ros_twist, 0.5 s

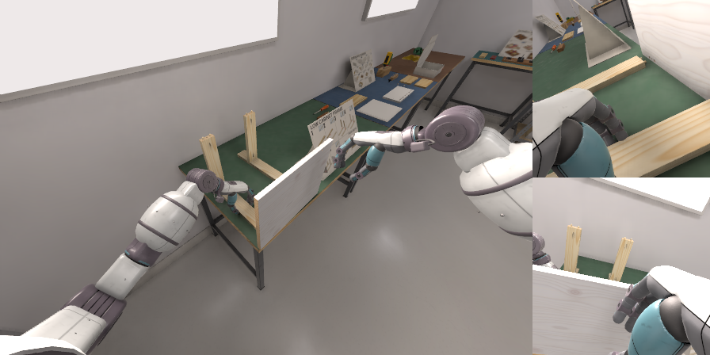R 566 -236 1128, -5 29 -96, 85 52 11, 39, tips 21 29 153, 34 89 155, 9 87 154. L 631 128 824, -12 -13 -98, -73 68 0, 54, tips 21 -22 153, 33 -96 155, 9 -96 154. Base. Head 2 46. Camera 126 3 1537, 70 3 -72, 4 -100 0

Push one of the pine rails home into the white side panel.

right_twist: {linear: {x: -0.034, y: -0.025, z: -0.199}, angular: {x: 0.19, y: -0.45, z: -0.22}}
right_gripper: {position: 0.024}
right_thumb: {thumb_x: 0.000, thumb_y: 0.011, thumb_z: 0.000}
right_index: {index_x: 0.000, index_y: -0.015, index_z: 0.000}
right_middle: {middle_x: 0.000, middle_y: -0.017, middle_z: 0.000}
left_twist: {linear: {x: 0.000, y: 0.000, z: 0.000}, angular: {x: 0.00, y: 0.00, z: 0.00}}
left_gripper: {position: 0.039}
left_thumb: {thumb_x: 0.000, thumb_y: 0.000, thumb_z: 0.000}
left_index: {index_x: 0.000, index_y: 0.000, index_z: 0.000}
left_middle: {middle_x: 0.000, middle_y: 0.000, middle_z: 0.000}
cmd_vel: {linear: {x: 0.000, y: 0.000}, angular: {z: 0.000}}
head: {pan: 0.00, tilt: 0.00}
